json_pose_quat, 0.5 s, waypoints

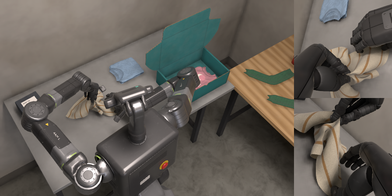R 413 -172 28, 37 2 -93, 93 6 37, 51, tips 16 14 124, 21 79 125, 4 79 125, -12 79 122, -27 81 109. L 462 -94 103, -11 20 -97, -50 84 23, 0, tips 16 -41 125, 22 -52 126, 4 -47 126, -12 -47 122, -27 -49 109. Base. Camera -494 440 1560, 43 -42 -80, -66 -75 3
{"right": {"position": [0.413, -0.172, 0.028], "rotation": [0.130, 0.671, 0.717, 0.139], "gripper": 0.051, "thumb": [0.016, 0.014, 0.124], "index": [0.021, 0.079, 0.125], "middle": [0.004, 0.079, 0.125], "ring": [-0.012, 0.079, 0.122], "little": [-0.027, 0.081, 0.109]}, "left": {"position": [0.462, -0.094, 0.103], "rotation": [0.028, 0.265, -0.958, -0.110], "gripper": 0.000, "thumb": [0.016, -0.041, 0.125], "index": [0.022, -0.052, 0.126], "middle": [0.004, -0.047, 0.126], "ring": [-0.012, -0.047, 0.122], "little": [-0.027, -0.049, 0.109]}, "base": [0.000, 0.000, 0.000]}

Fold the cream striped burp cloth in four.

{"right": {"position": [0.415, -0.170, 0.023], "rotation": [0.131, 0.671, 0.717, 0.139], "gripper": 0.052, "thumb": [0.018, 0.012, 0.124], "ring": [-0.012, 0.080, 0.122], "little": [-0.027, 0.082, 0.109]}, "left": {"position": [0.460, -0.097, 0.113], "rotation": [0.033, 0.264, -0.957, -0.117], "thumb": [0.022, -0.086, 0.094], "index": [0.018, -0.023, 0.111], "middle": [0.005, -0.033, 0.117], "little": [-0.028, -0.049, 0.109]}}
